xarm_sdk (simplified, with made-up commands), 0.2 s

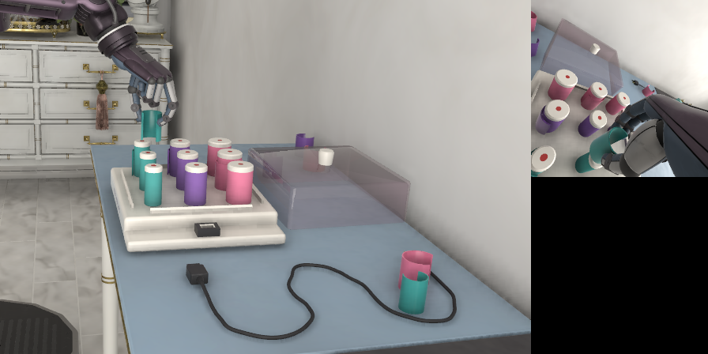R 374 -496 161, 0 0 -100, 87 -49 0, 26, tips 13 19 104, 20 58 105, 5 58 105, -8 35 47, -18 35 43. Base. Camera 249 -1611 418, 27 92 -30, 96 -26 7
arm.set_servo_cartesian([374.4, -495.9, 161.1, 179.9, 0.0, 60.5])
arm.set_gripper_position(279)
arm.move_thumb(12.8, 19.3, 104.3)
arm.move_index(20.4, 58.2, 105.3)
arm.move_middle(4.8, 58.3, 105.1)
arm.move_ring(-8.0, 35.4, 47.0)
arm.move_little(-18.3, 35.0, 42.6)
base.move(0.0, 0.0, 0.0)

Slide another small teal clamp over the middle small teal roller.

arm.set_servo_cartesian([366.8, -505.4, 152.3, 180.1, 0.2, 60.4])
arm.set_gripper_position(123)
arm.move_thumb(14.7, 36.6, 99.5)
arm.move_index(19.0, 48.8, 103.1)
arm.move_middle(5.4, 49.8, 101.8)
arm.move_ring(-8.1, 35.5, 46.8)
arm.move_little(-17.9, 34.2, 43.2)
base.move(0.0, -0.1, 0.0)
